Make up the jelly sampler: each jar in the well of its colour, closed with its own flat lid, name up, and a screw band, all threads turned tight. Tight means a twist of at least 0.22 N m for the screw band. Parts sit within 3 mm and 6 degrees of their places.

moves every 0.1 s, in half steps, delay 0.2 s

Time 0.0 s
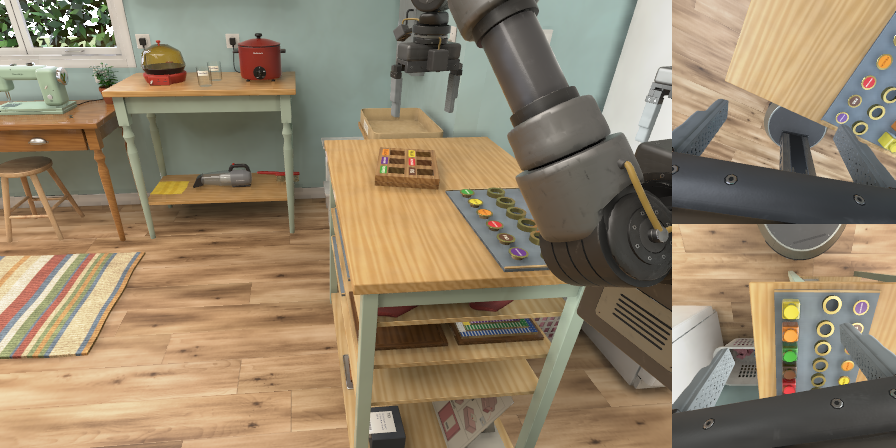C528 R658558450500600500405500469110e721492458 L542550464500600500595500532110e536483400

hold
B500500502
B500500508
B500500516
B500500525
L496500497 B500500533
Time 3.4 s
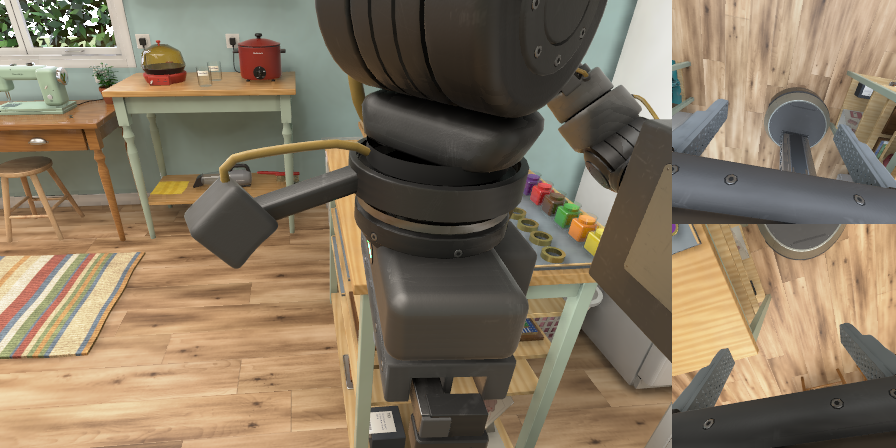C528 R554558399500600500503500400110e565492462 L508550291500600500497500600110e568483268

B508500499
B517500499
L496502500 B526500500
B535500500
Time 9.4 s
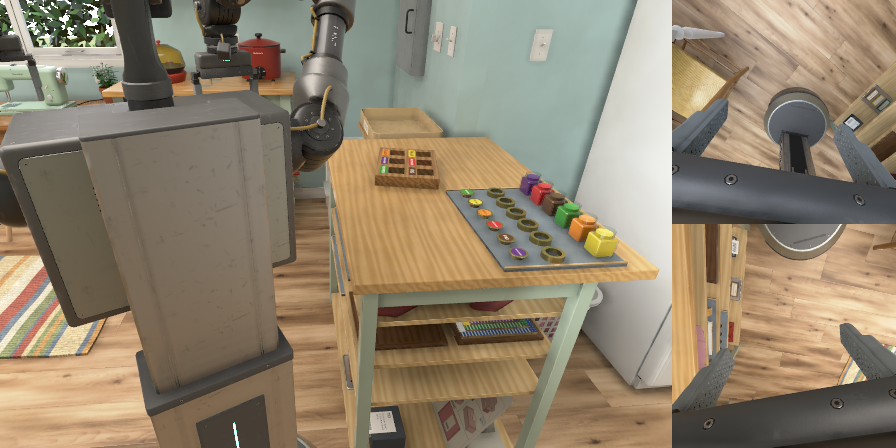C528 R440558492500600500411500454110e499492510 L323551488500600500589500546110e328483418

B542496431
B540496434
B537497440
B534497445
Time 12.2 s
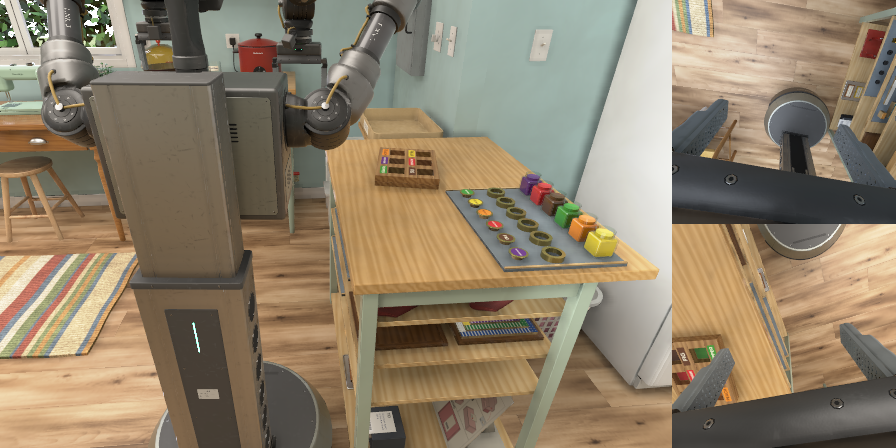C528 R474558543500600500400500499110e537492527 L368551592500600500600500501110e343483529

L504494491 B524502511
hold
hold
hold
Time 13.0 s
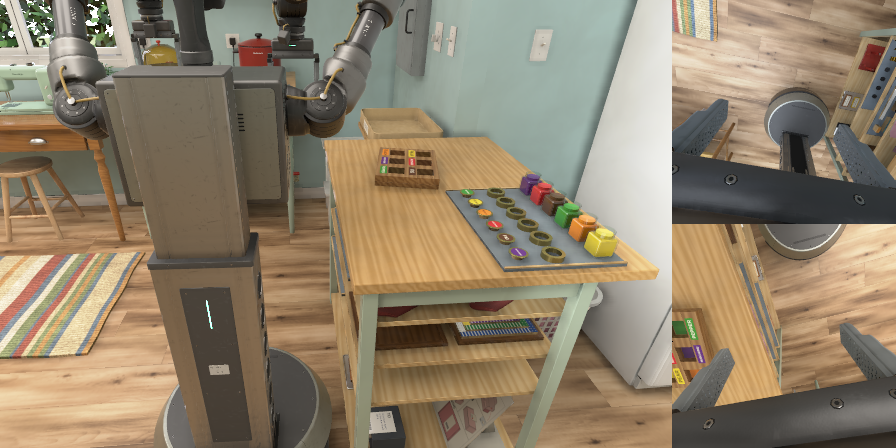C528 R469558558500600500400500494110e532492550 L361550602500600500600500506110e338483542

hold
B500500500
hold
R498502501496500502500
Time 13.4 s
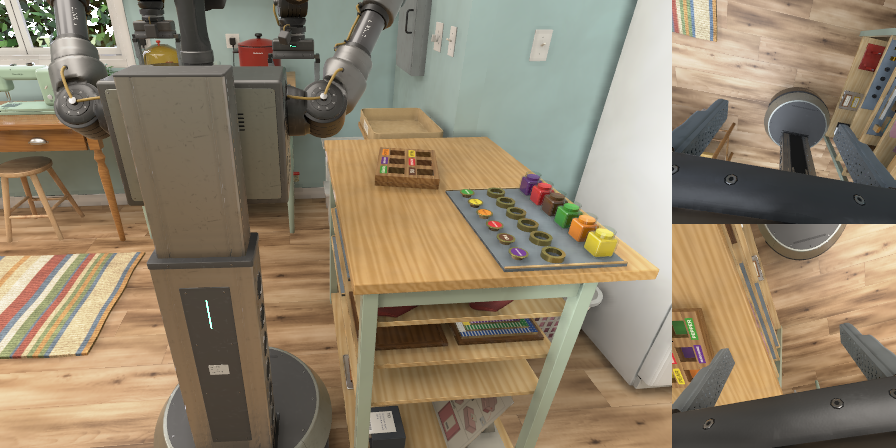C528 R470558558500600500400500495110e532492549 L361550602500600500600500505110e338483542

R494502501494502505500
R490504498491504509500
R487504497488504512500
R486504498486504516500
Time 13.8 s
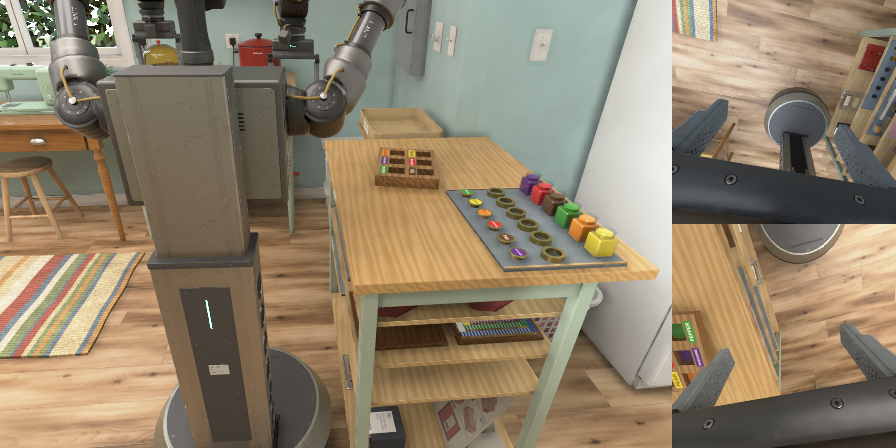C528 R469558559498600498400497495110e533492550 L361551602500600500600500505110e338483542

R483504502480506519500
R480504501477508521500e529550526
R481502503474510524500
R480500505471512528500
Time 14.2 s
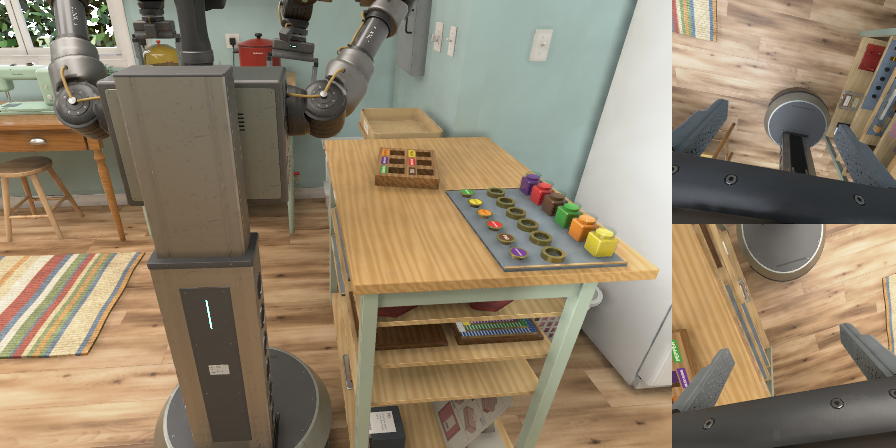C528 R466559558488599489401488499110e536498553 L361550602500600500600500505110e338483542

R483498511468514529500
R485496514467514532500e543576519
R488494521466518535500e546586515
R495494529464520536500e548590507
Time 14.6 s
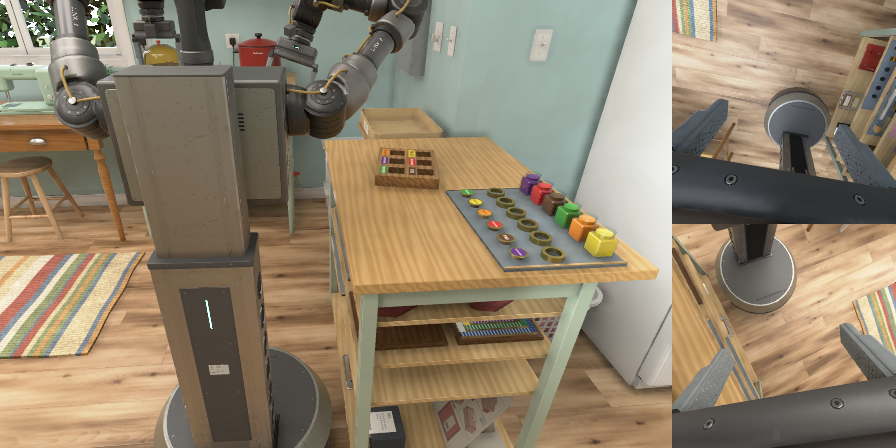C528 R462559560467589470406469512110e543509557 L361550602500600500600500505110e338483542

R505494538462522537500e553594498
R516494546461524537500
R527498554461528537500
R538504559461530535500
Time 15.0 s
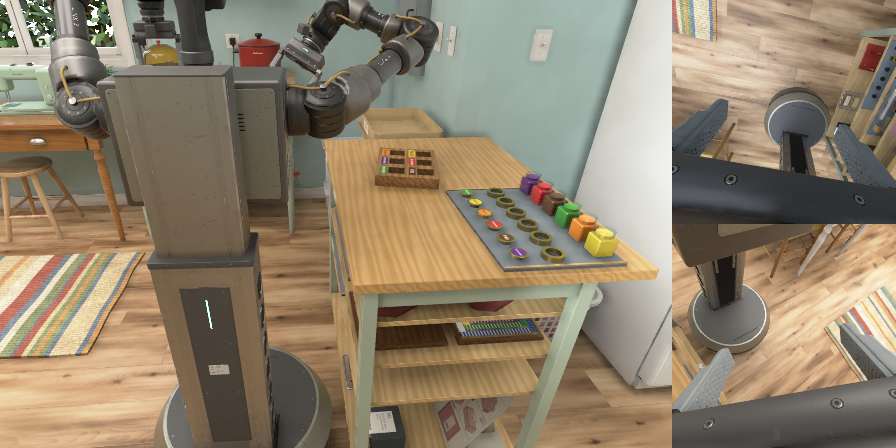C528 R462558566442569456418453534110e552526559 L361550602500600500600500505110e338483542

R553510565461532535500
R570518568461534535500
R587528571463538534500
R604538569466542530500
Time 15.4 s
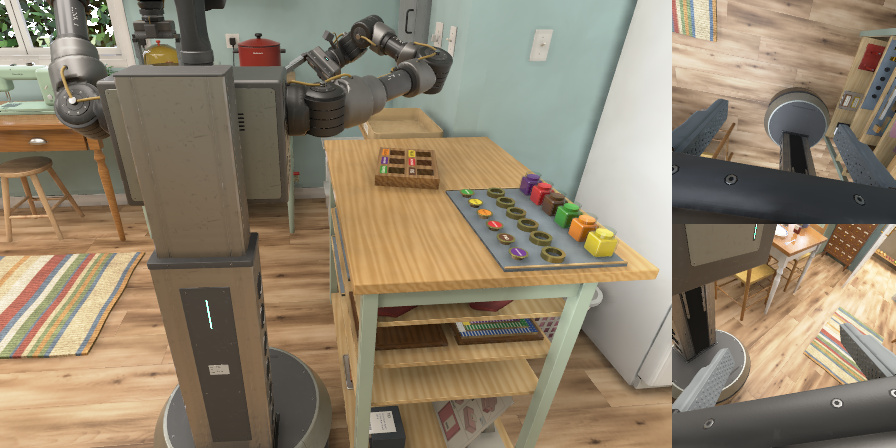C528 R470559578420540456440449562110e563544554 L361550602500600500600500505110e338483542

R619548564468542525500
R634556554470544521500
R647562543473544518500
R663566531477548512500
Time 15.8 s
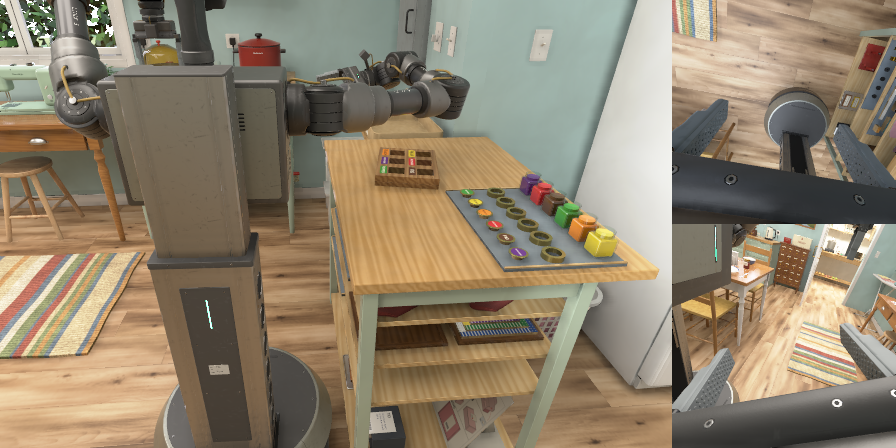C528 R491567591404514474471457586110e573558540 L361550602500600500600500505110e338483542

R677566519479552504500
R697564510482556495500
R710556496487560487500
R719548483484562477500
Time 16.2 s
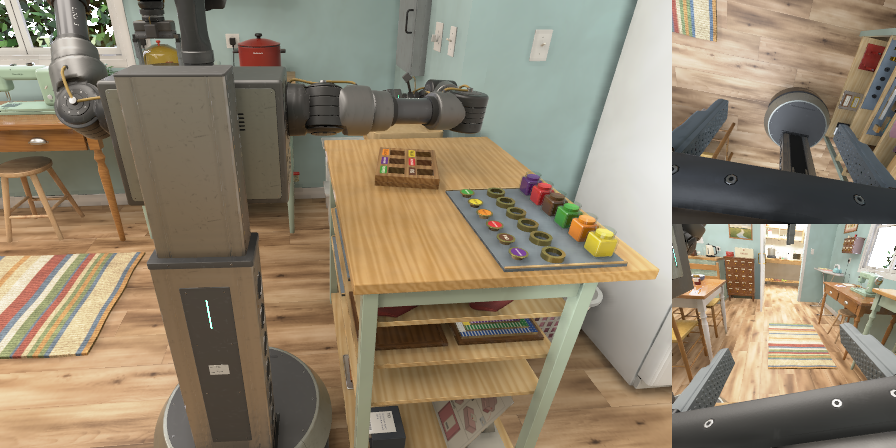C528 R525580597400506506504471596110e581563522 L361550602500600500600500505110e338483542

R725544473474566470500
R725542467462570468500
R726540457452574466500
R721528446449576465500e494412456
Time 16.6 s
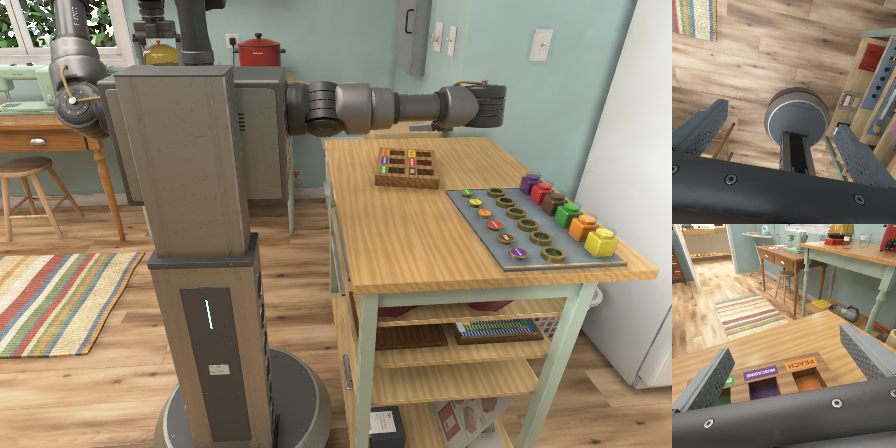C528 R568590593414524545541480589110e586556503 L361550602500600500600500505110e338483542

R703514433450572467500
R667508424451560473500
R626512417453548481500
R592520416452536488500e486442512
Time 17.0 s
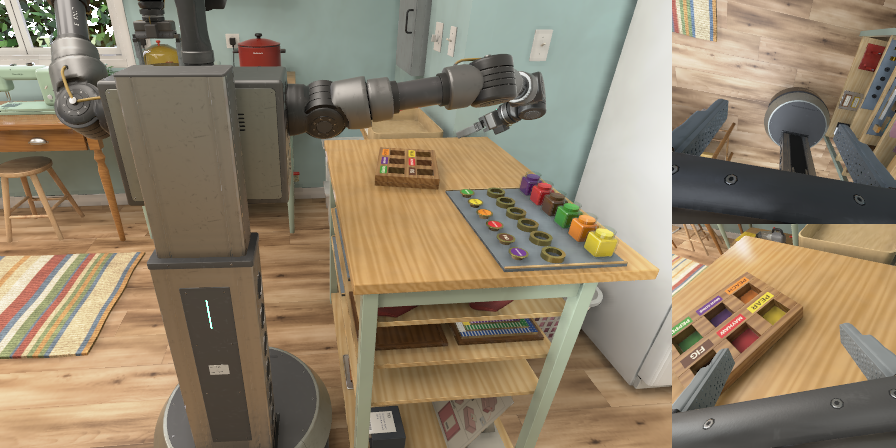C528 R610594581451559564576494564110e585540495 L361550602500600500600500505110e338483542

R572520415454530492500
R558512415454528492500
R551502423458526492500
R546494430460524491500
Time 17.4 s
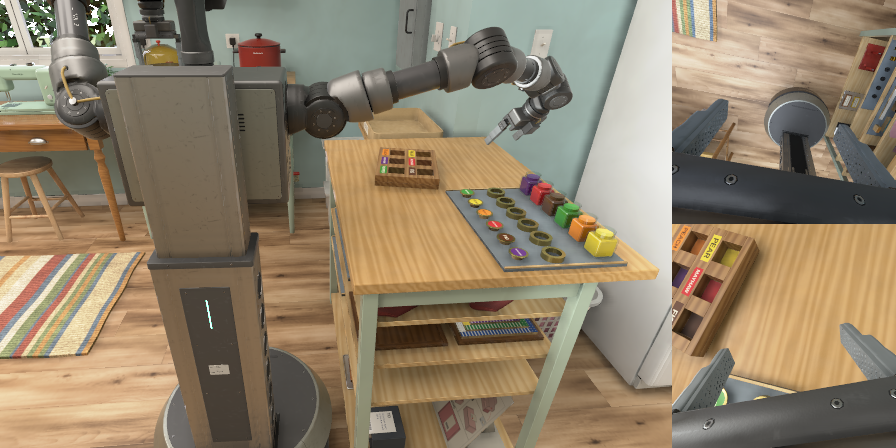C528 R628597565471581552590504544110e582529497 L361551602500600500600500505110e338483542

R542488441463520489500
R537484448465518488500e483466538
R532480457468516489500e482470536
R528478462471516490500
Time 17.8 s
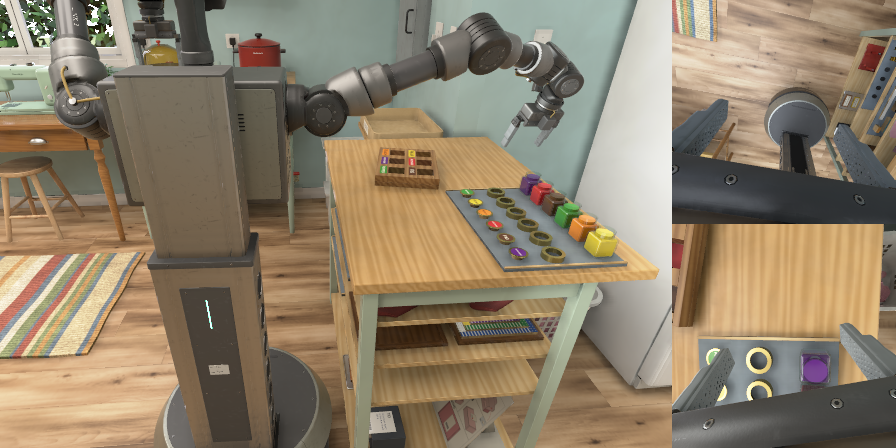C528 R637595552483593532596508528110e579522503 L361550602500600500600500506110e339483542

R522478469475514490500
R520478477479512490500
R515480481479510490500
R513482485482508491500
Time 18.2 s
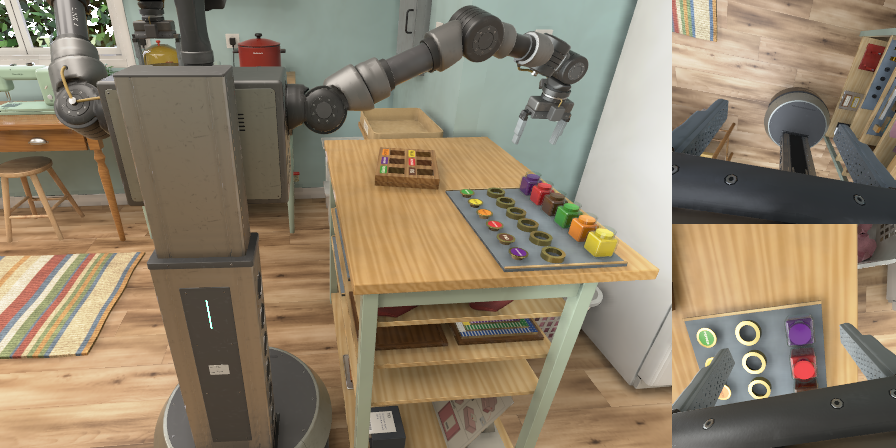C528 R642592545491598517598506518110e576517511 L361550602500600500600500505110e338483542

R510484488485508492500
R509486491488506495500
R505490493491504496500
R504494496494502496500
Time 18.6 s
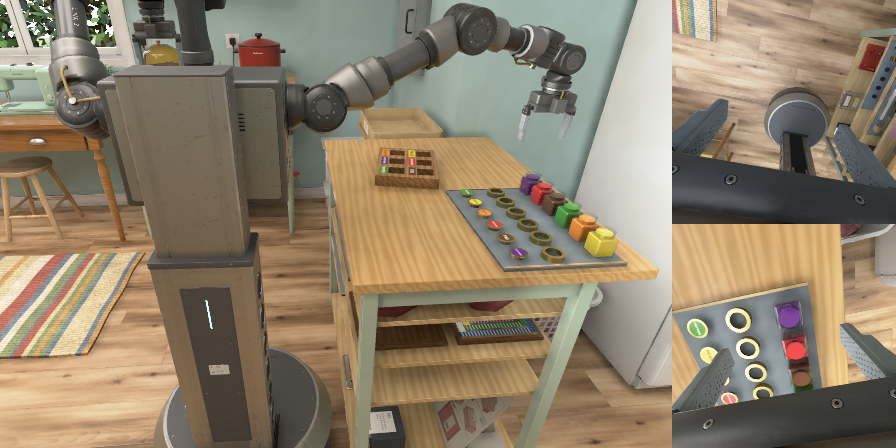C528 R645588542498600504599501510110e574515516 L361550602500600500600500505110e338483542

hold
hold
R500498500
hold
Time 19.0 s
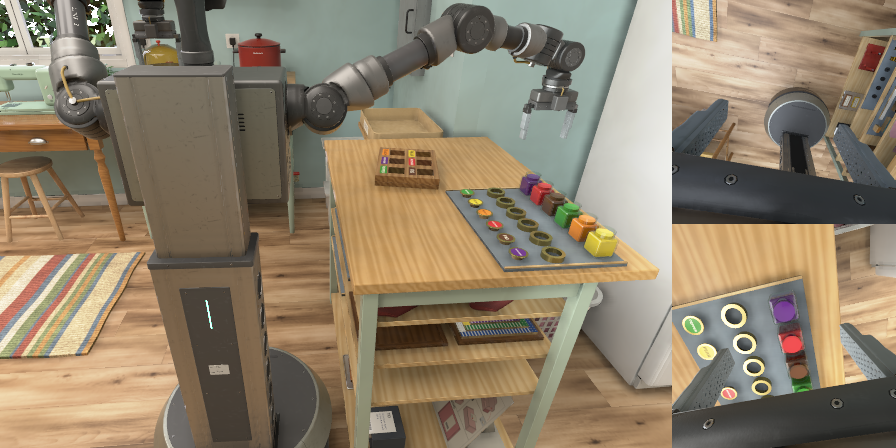C528 R645587541500600500600500509110e573515518 L361550602500600500600500505110e338483542

hold
R499504498500500500460
R499530498500502500460
R499560498498502501460
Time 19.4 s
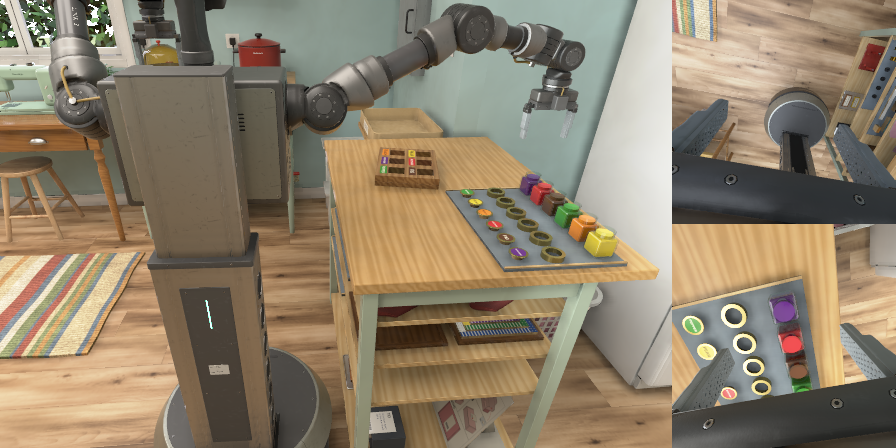C528 R645587541500600500600500509110e573515518 L361550602500600500600500505110e338483542

R500590500498500501468
R501602502500500500500
R500590500
R499568498
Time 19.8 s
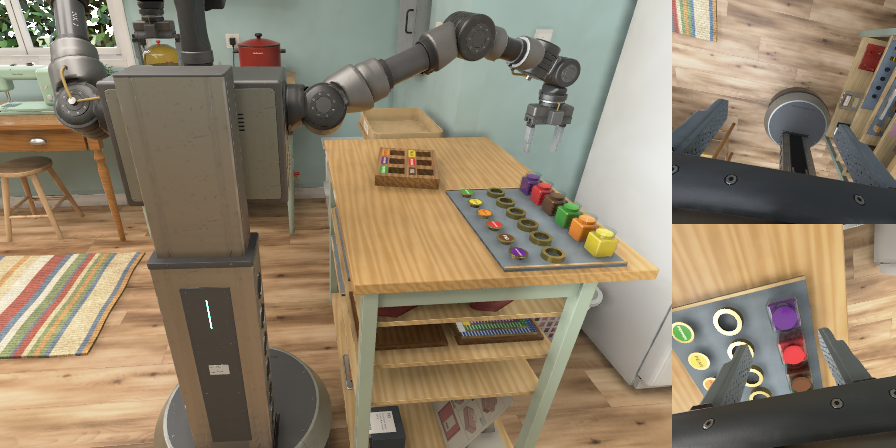C528 R645599541500600499600500509065e575519519 L361550602500600500600500506110e338483542

R499536498
hold
hold
hold
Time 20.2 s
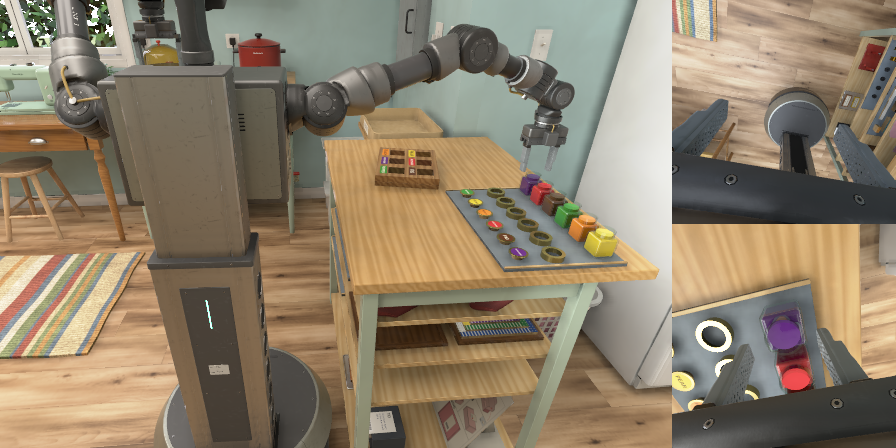C528 R645612541500600500600500508065e577526519 L361550602500600500600500505110e338483542

R499528503
R499556503
R501566502
R503550501
